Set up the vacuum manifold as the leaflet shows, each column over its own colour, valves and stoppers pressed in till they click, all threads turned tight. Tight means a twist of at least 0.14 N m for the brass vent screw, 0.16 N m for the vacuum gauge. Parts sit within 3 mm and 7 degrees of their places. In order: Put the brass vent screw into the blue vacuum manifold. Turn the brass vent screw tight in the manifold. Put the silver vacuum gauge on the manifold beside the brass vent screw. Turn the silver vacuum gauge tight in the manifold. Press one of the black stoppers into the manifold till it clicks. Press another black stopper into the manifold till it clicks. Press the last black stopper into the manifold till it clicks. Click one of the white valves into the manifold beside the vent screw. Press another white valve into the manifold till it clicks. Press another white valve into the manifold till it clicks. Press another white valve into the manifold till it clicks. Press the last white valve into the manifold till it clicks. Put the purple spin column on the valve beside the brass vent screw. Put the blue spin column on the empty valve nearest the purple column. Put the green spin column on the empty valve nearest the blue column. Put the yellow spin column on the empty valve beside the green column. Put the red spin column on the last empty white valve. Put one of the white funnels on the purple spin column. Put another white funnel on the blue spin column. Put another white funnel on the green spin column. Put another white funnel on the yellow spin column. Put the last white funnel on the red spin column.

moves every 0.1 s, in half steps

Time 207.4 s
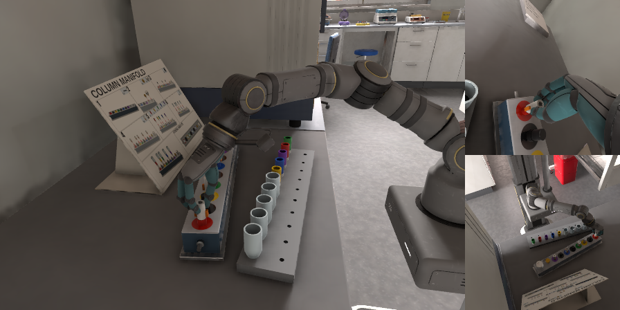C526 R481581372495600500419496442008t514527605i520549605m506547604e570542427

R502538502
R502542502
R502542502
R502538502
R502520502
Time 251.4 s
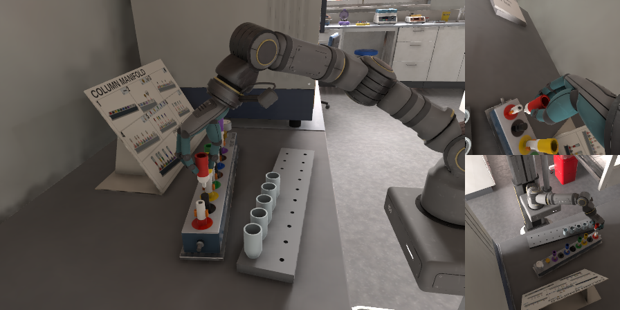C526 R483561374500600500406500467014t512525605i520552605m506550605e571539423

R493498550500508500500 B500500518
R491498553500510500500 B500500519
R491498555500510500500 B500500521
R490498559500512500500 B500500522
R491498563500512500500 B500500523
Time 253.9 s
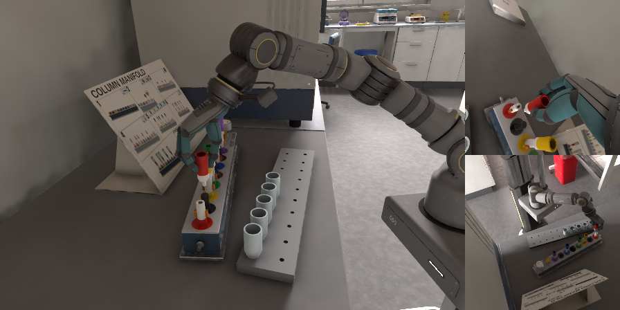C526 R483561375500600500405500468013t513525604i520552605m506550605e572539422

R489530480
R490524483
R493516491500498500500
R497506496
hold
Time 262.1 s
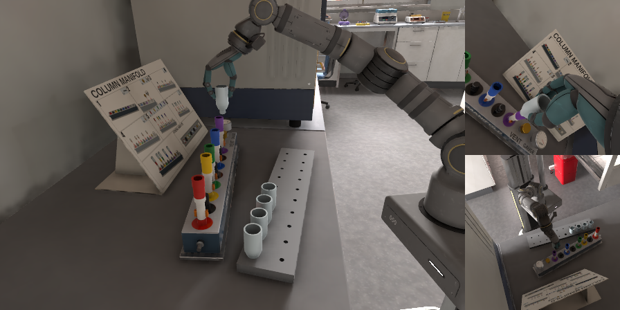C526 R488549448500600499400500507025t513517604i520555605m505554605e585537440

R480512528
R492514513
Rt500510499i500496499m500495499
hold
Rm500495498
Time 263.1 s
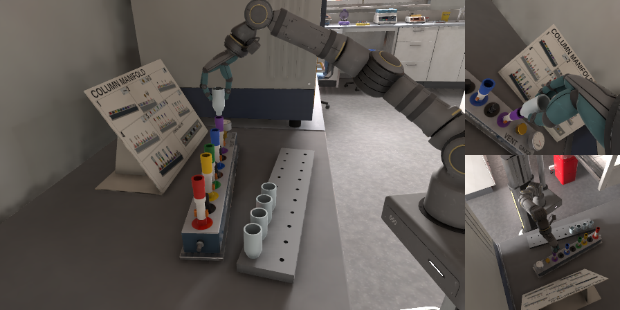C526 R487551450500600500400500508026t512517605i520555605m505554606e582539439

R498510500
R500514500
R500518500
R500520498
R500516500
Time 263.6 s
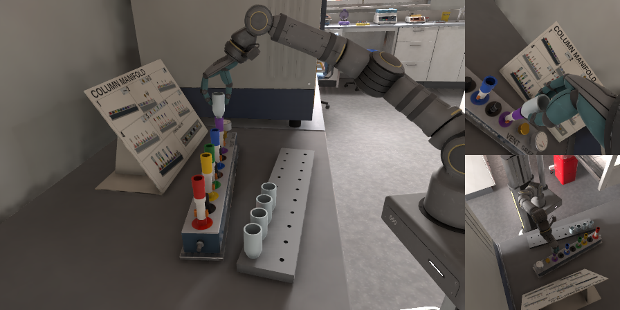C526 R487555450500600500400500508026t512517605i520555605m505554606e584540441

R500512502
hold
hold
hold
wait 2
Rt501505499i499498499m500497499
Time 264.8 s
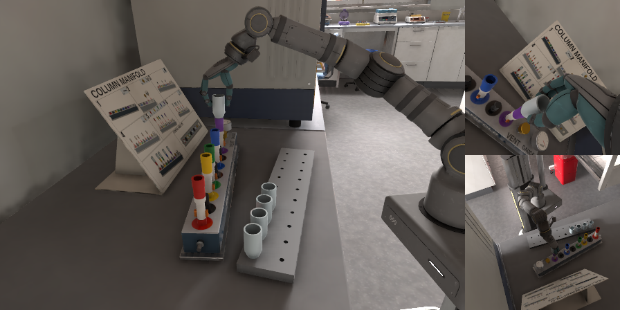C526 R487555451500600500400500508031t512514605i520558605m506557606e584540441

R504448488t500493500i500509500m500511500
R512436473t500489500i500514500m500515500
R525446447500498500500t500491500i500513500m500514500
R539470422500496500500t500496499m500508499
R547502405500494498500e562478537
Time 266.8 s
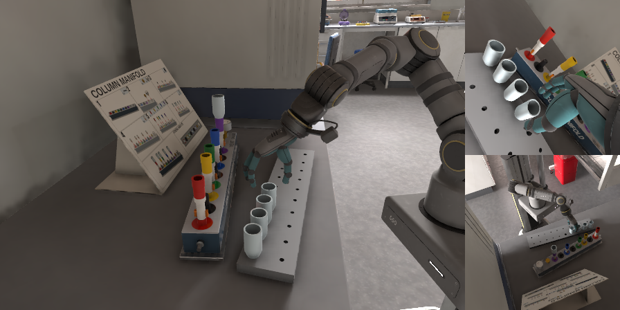C526 R515582394500600500400500498056t512505604i520573605m506573605e603529444

hold
hold
R500512502t501505500i500498500m500497500
R499526504t501507500i500495500m500495500
R499536504
R498536502t500506500i500495500m500495500e493508505
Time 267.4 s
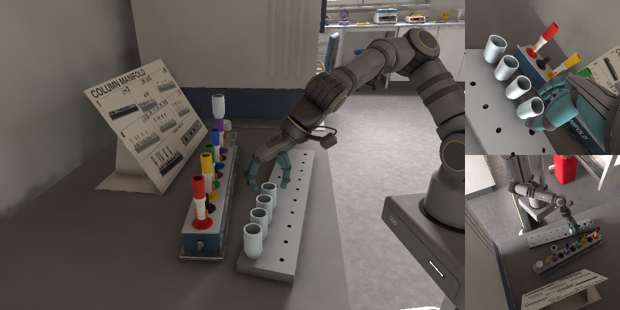C526 R515585394500600500400500498048t513509604i520570605m506570605e603529444

R498530500i500495500m500495500
R500522500t500504500i500495500m500495500
R500512500t500503500i500495500m500495500
Rt500504500i500494500m500495500
Ri500494500m500495500
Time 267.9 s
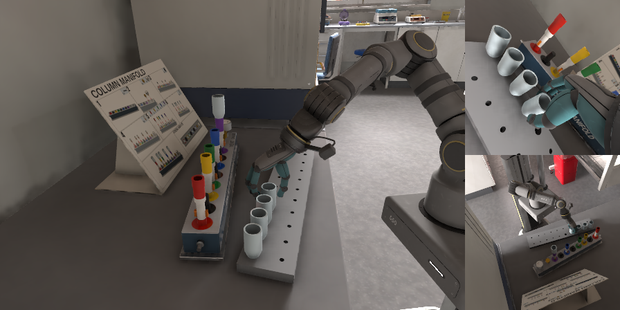C526 R515590394500600500400500498034t513515604i520562606m506562605e602530445

Rt500503500i500494500m500495500
Rt500503500i500494500m500495500
Rt500504500i500499500m500495500
Rt500499500m500495500
Rt500503500i499496499m500499500
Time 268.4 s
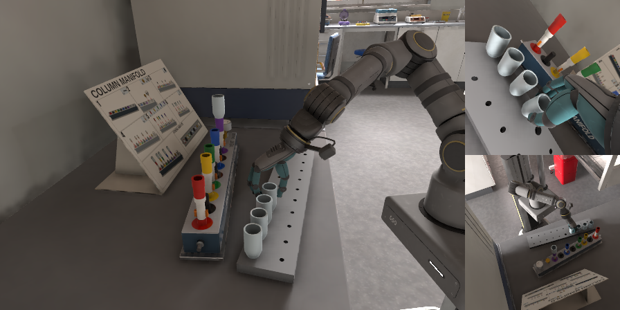C526 R515590394500600500400500498027t513517604i521558606m506557606e602530445

Rt500507499i499493499m500498499
R500498500t500509499i499494499
R500486500t501510498m500497498
R498468502
R490450511500498500500
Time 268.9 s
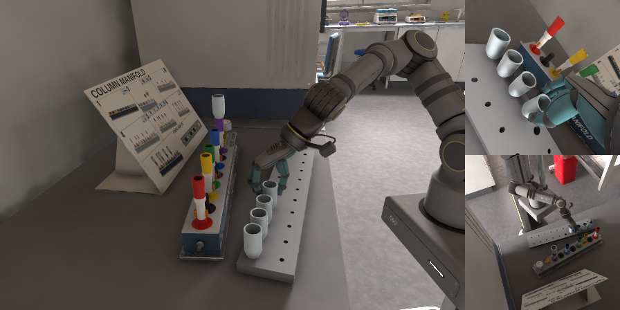C526 R515588394500600500400500498026t513518604i520556606m506556605e602529445

R481438524500496500500
R464424540500492500500e494516513
R452410554500490500500i499494498e484522512
R443404565500488500500t501510498e473524508
R438404570500486500500m500496499
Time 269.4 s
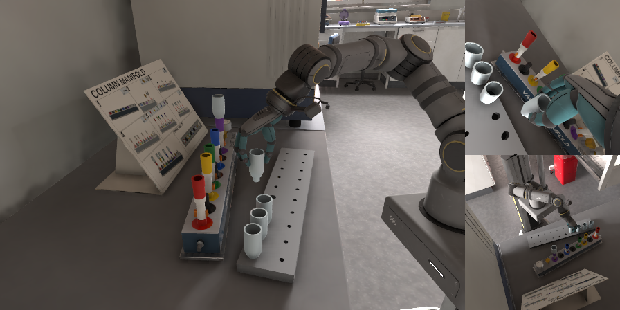C526 R508574402500600500400500494026t513518604i520556606m506556605e601532447

R434408574500486500500t501512498
R431410576502486500500i499493499
R431416578502486502500
R431424578502486502500i499493498m499495498
R438448572500486502500
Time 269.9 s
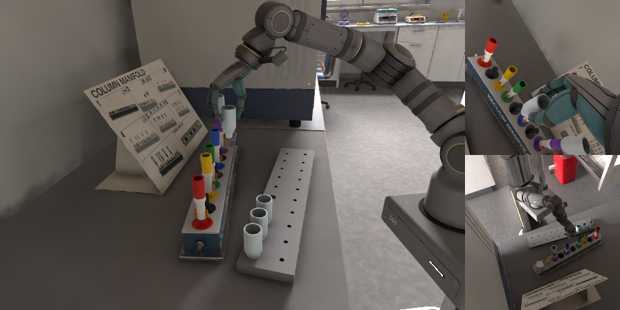C526 R493552419500600500402500482025t513518604i521556606m506556605e588536441

R447474562500488500500
R464500542
R481514524
R492514511
hold
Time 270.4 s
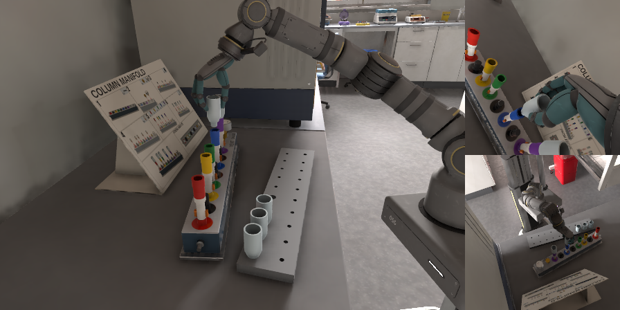C526 R485551428500600500403500476025t513518605i521556605m505556605e580539435

hold
hold
R500502498
R500502498498500498500
R498504498499500496500
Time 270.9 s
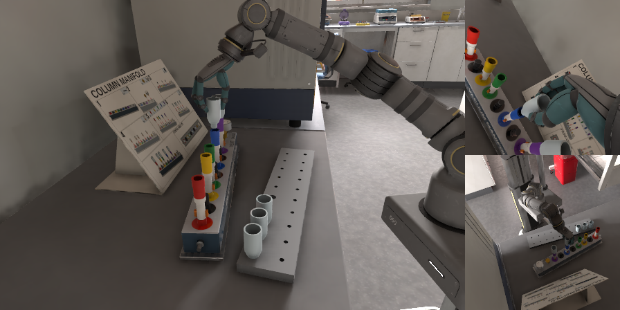C526 R485551428501600500403501476025t513518605i521556605m505556605e580539436

R498506498497500496500
R500510498
R500514500
R500516500
R500518500t501512497m500496499
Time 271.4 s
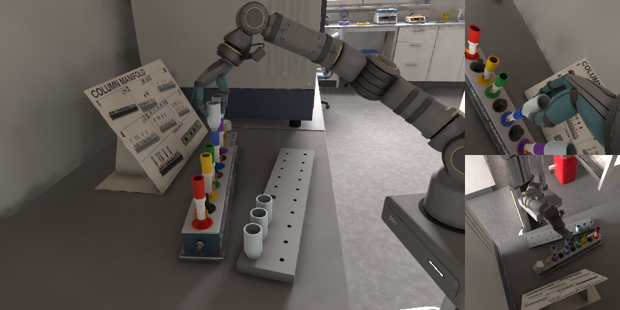C526 R485554428503600498403502476025t513518604i521556605m505556605e579540436

R500516502
R500512502
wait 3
Rt501509498i499494499m500497499
Rt500503500i500498500m500499500
Rt500499500i500501500m500501500
R500498500t500499500i500501500m500501500
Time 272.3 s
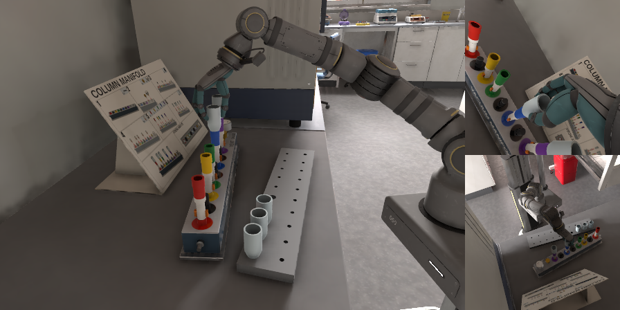C526 R485556428502600498403502476027t512517604i521557606m505557605e580541438

R500486500t500498500i500502500m500502500
R500468498t500498500i500503500m500503500
R505448491t500495500i500507500m500507500
R513440478502502500500t500490500i500512500m500512500
R526456453502506500500t500489500i499513500m500513500
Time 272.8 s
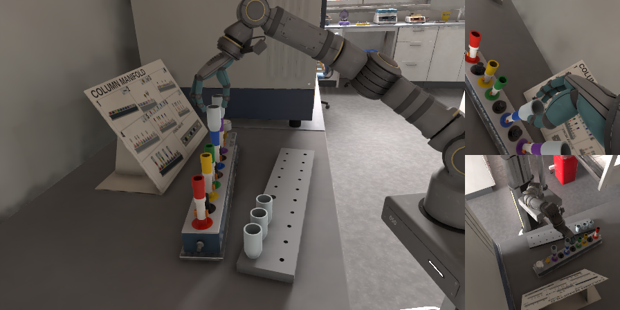C526 R486550427502600498403502476036t512514604i521562606m505562605e579538433

R540482431502510500500t500493500
R550518416500512502500e560478546
R555546408500514502500e562482547
R557566409500514502500e557484538
R554576410500512500500e547482523
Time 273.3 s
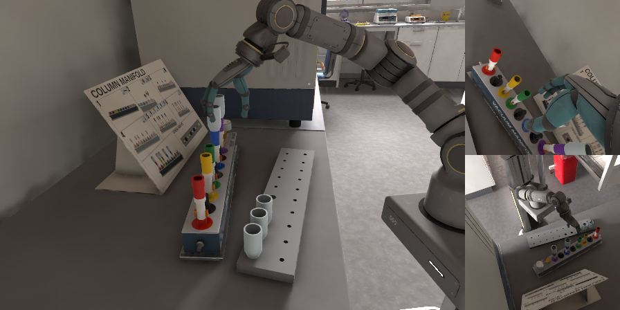C526 R496553409501600500401501486056t512505604i520573606m505573605e590533440

R552582414500512500500e539482513
R550584416500510500500e528482504
R547586420500510500500e521482495
R544586425500510500500e514482488
R539582435500510500500e506484485
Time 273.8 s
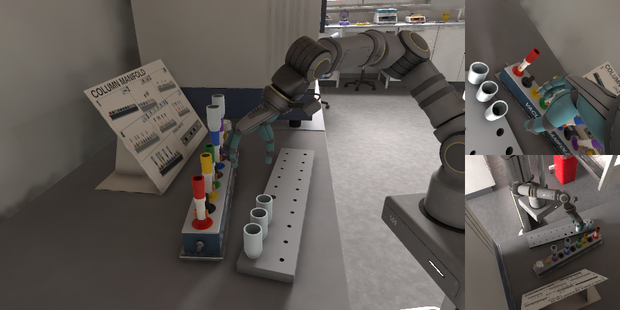C526 R506569393500600500400500493056t512505604i520573606m505573605e596529441

R531570448
R521554464500504500500
R513536480
R505520491
hold
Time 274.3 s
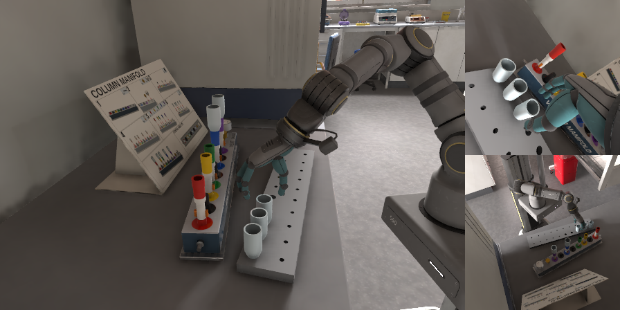C526 R511582383500600500400500498056t512505604i520573606m505573605e596527438

hold
hold
R500512502t501504500i500499500m501497500
R500524502t501506500i500497500m501495500
R500534500m500495500
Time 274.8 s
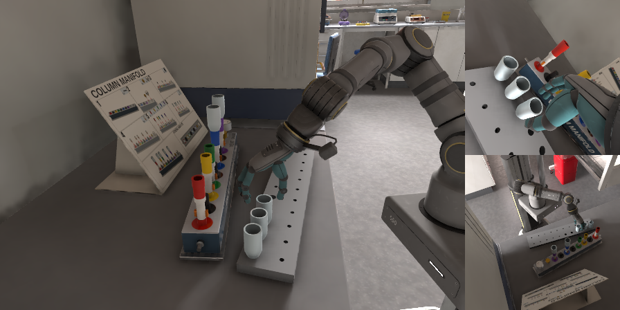C526 R511585383500600500400500498050t513509604i520572606m506570605e596527438

R500536500t500505500i500497500m500495500
R498528500t500504500i500496500m500495500
R500522500t500504500m500495500
Rt500504500i500496500m500495500
Rt500504500i500495500m500495500
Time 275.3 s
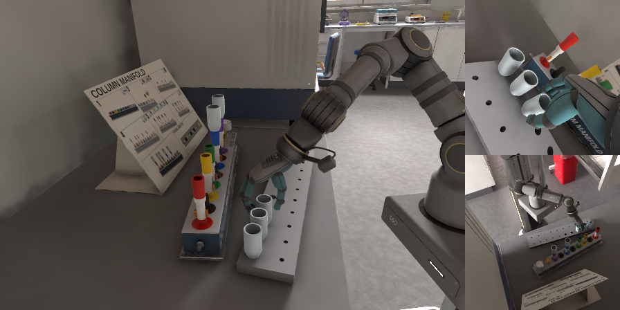C526 R511590383500600500400500497038t513515604i520567606m505563605e595527438

Rt500504500i500495500m500495500
R498500502t500504500i500494500m500495500
Rt500504500i500494500m500495500
Rt500504500i500493500m500495500
Rt499499500i500493500m499500500
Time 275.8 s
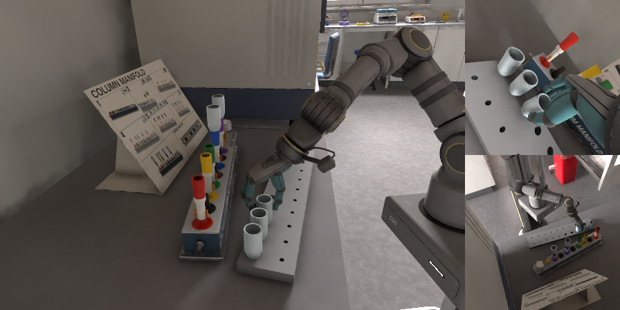C526 R511590383500600500400500497027t513518605i520558606m505557606e595527438

Rt500501500i500498500m500499500
Rt500507499i500497499m500497499
R500498500t501510498m500496499
R500486500t501508499m500497499
R500470500t501508499i499496499m500497499
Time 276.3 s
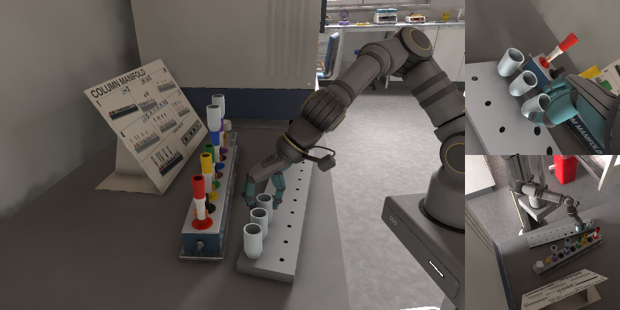C526 R511590383500600500400500497026t513519605i520558606m505556605e595527438

R497450504t501509498m500496498
R493436505i499495499e507500505
R482416516500496500500e501504508
R469402524500494500500m500496499e493508507
R455396536500490500500e486512502
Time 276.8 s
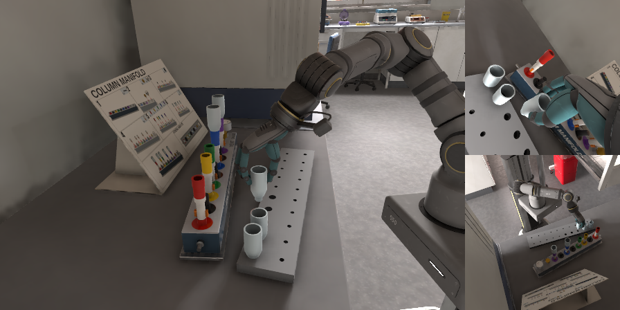C526 R509575385500600500400500496026t513519604i520558606m505556605e596527438

R446398543500488500500e474516497
R439406550500486500500
R432412555500484500500t501510498
R428422559500484500500t501511497i499494498m500495498
R423434560500484500500t501512497i499493498m500494498
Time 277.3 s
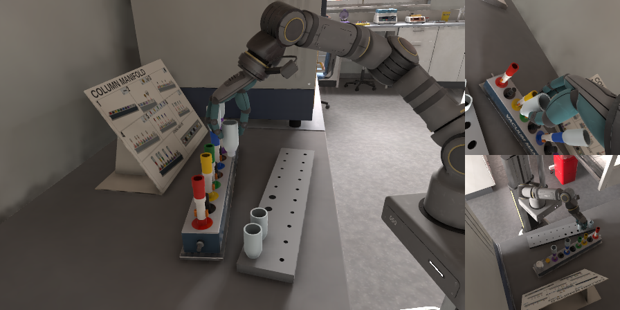C526 R494553397501600500401501484025t513519604i520558605m505556605e588531436

R430456555500484500500
R441480549500486502500
R459502535
R477514521
R491512509
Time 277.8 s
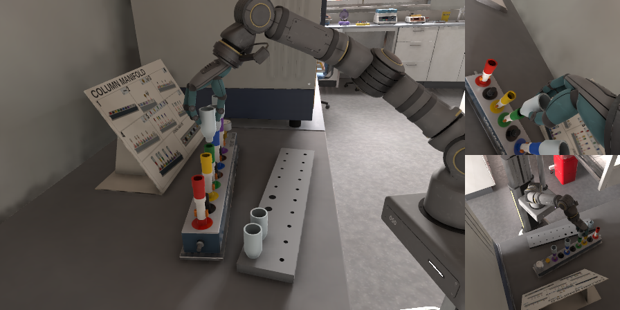C526 R484550405500600499403500476025t513519604i520558605m505556605e578536430

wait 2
R500500500
hold
R500500500
R500502500
R500506502
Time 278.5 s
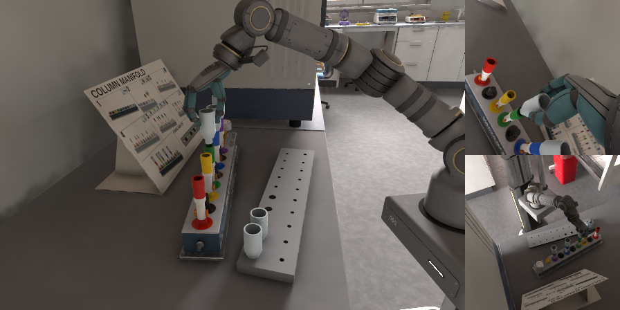C526 R483551405500600500403500477025t513519604i520558605m505556605e578536430

R500512502
R500516502
R500518500
R500518500
R500516500
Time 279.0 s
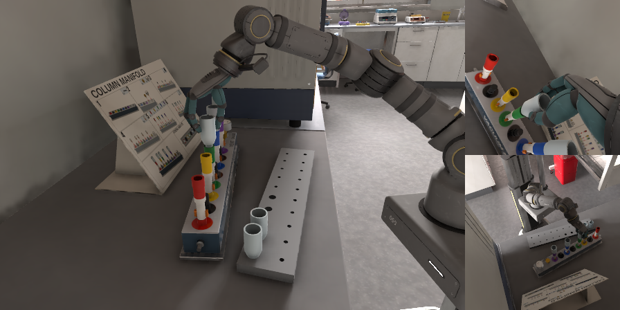C526 R483555406500600500403500477025t513519604i520558605m505556605e579537432

R500512502
hold
hold
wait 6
Rt501506499i500497499m500497499
R500500500500498500500t500501500i500499500m500499500
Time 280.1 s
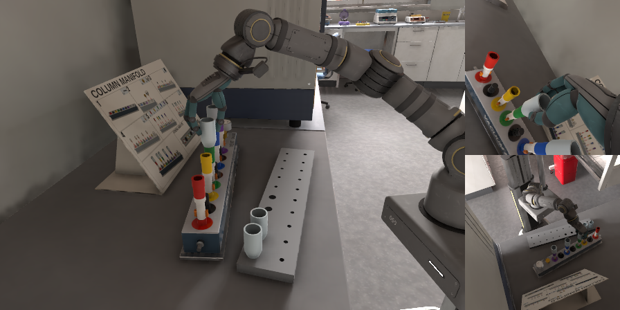C526 R483556406500600500403500477026t514519604i520558605m505556605e579538433

Rt500499500i500501500m500501500
R500498500t500499500i500502500m500502500
R500486500t500498500i500503500m500503500
R502468500t500497500i500503500m500503500
R505444495500502500500t500492500i500509500m500510500
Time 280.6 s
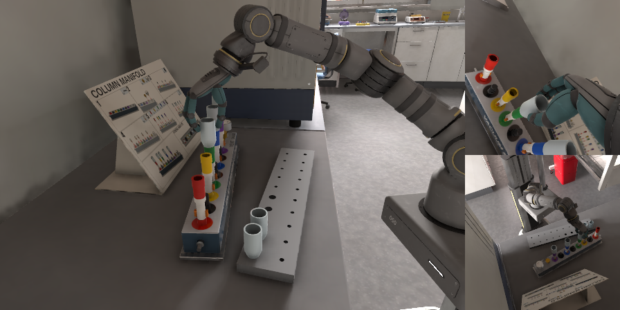C526 R484553406500600500403500476033t513516604i520562605m505560605e579537432

R510430487t500488500i500513500m500514500
R520438470500506500500t500491500
R532462456500508500500
R544502439500512500500
R552538428500514500500e540478530
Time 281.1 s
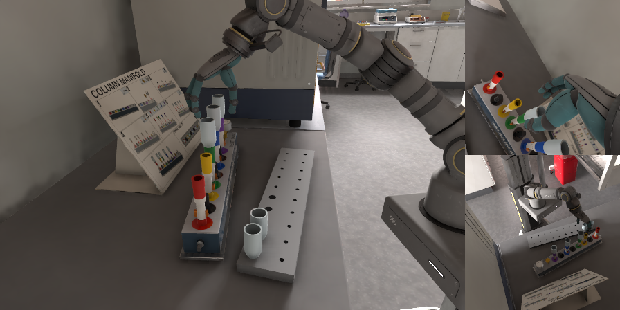C526 R488544399500600500402500480055t513506604i520574605m505573605e581532428

R555566425500514498500e540484534
R554582429500514498500t499500500e535486527
R551590432500512500500
R549596436500512500500
R545598437498510500500
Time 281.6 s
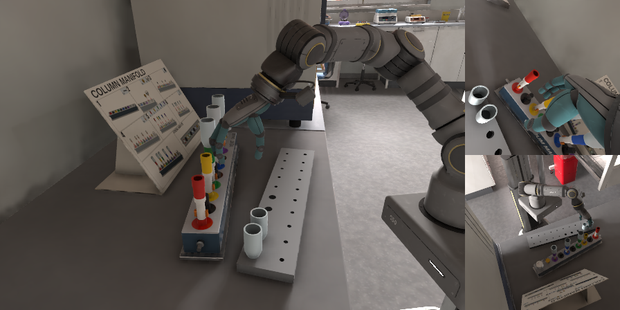C526 R501564382499600501400500492055t512505604i520574605m505573605e589528433

R542596441498510500500
R535588450498508500500e501494490
R529576462500508498500e495498489
R520556474
R512538485
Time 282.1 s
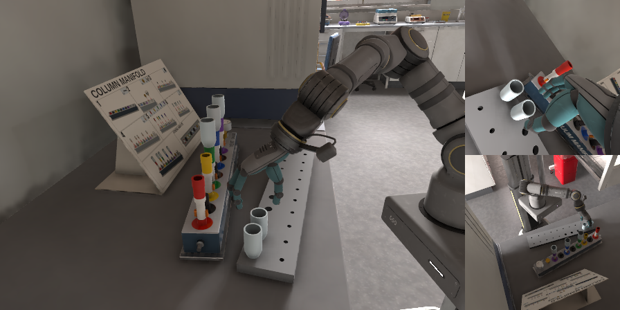C526 R508581372500600500400500497055t512505604i520574605m505573605e589526431

R505520493
hold
hold
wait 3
R498512502t500505500i500496500m500495500
R496526501
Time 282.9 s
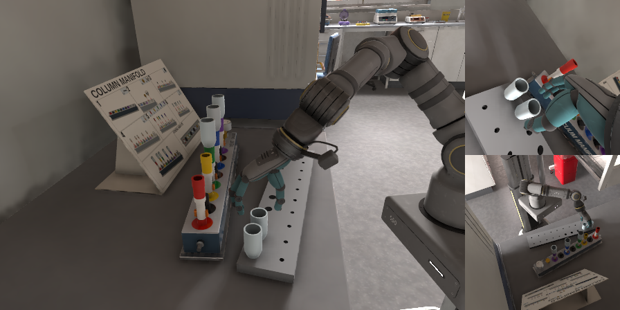C526 R508583372500600500400500497054t512506604i520573605m505572605e589526431

R498536502t500505500i500496500m500495500
R498536500t500505500i500495500m500495500
R500530500t500504500i500495500m500495500
R500520500t500504500i500495500m500495500
R500512502t500504500i500495500m500495500
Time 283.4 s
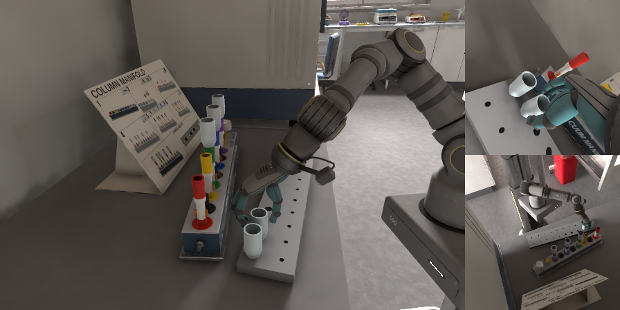C526 R508589372500600500400500497040t513513604i520566605m505565605e587527430

Rt500504500i500494500m500495500
Rt500504500i500494500m500495500
Rt500504500i500494500m500495500
Rt500504500i500494500m500495500
Rt500499500i500494500m500495500
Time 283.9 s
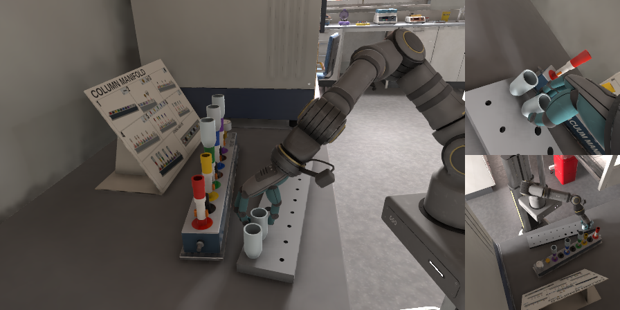C526 R508591372500600500400500497028t513517605i521558606m505557605e587527430

Rt500502499i499498499m500499499
Rt501508499i499497499m500498499
Rt501514497i499496498m500497498
R500496500t501514497m500496498
R500484500t501514497i499493498m500494498
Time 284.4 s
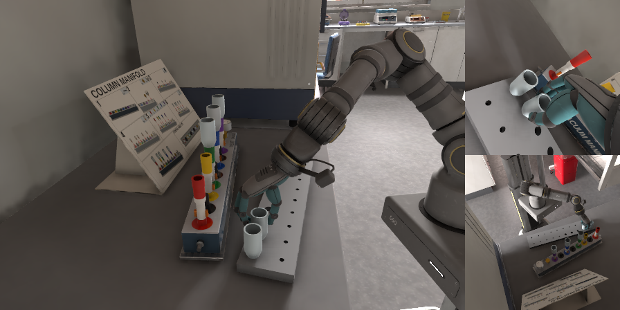C526 R508590372500600500400500497025t513519604i520557605m505556605e587527430

R498470502t501512497
R496450503
R491434509
R480414517500496500500
R468402530500492500500e499508510
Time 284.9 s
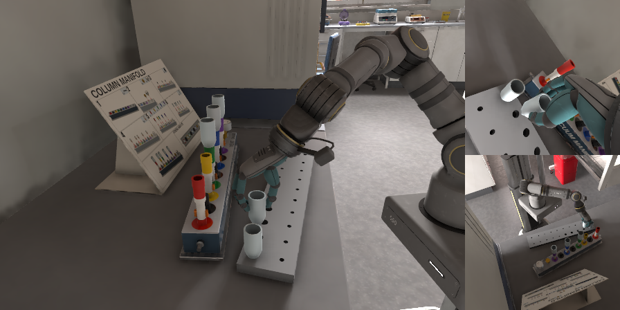C526 R507581373500600500400500497025t513519604i520557605m506556605e589526430

R456396541500488500500e488514511
R449396548500488500500e481518504
R442402553500486500500
R436408556500484500500
R433416560500484500500
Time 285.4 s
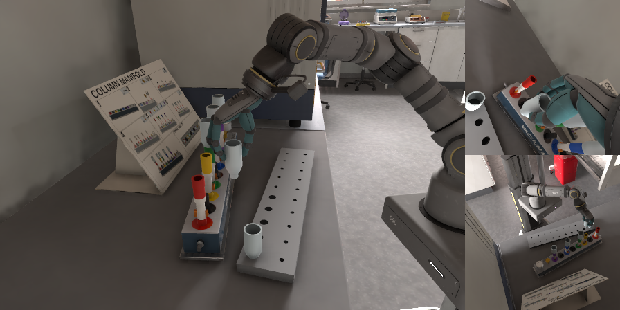C526 R495557383500600500401500487025t513519604i520557605m506556605e584530430

R433430560500484500500
R440458553500486502500
R452488544500488502500
R468508530500492502500
R483518518
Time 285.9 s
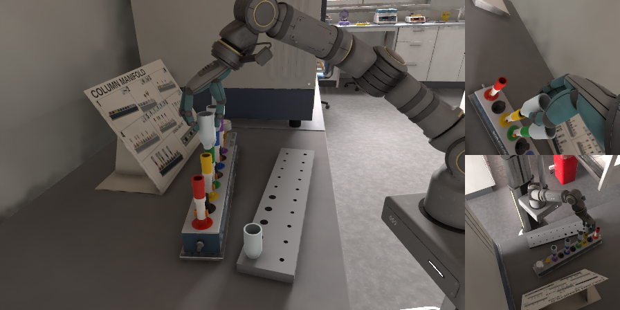C526 R483549394500600500403500477025t513519604i520557605m506556605e576535424

R493516507
hold
hold
hold
R500502500
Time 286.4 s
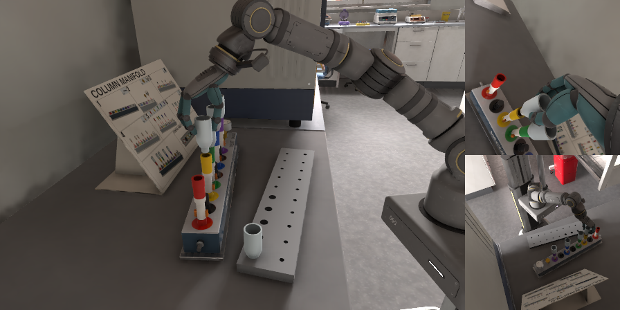C526 R482551394500600500403500476025t513519604i520557605m506556605e576536425

R500506500
R500512500
R502516500
R502518500
R500518500
